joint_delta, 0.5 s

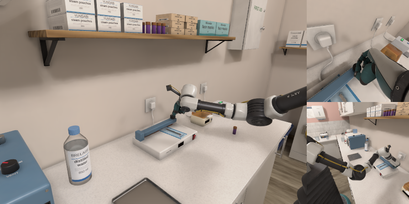R joints 20 45 70 4 -76 100, 450 -685 1006, 37 -9 -93, -25 -97 0, 0, tips 18 40 105, 20 51 107, 7 43 68, -10 41 61, -21 40 55. Torso joints 458. Camera 557 311 1429, 1 -95 -32, -100 -1 1

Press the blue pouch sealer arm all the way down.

R501492479492520501500t501508496i500493496m500501496r499501495l500501497
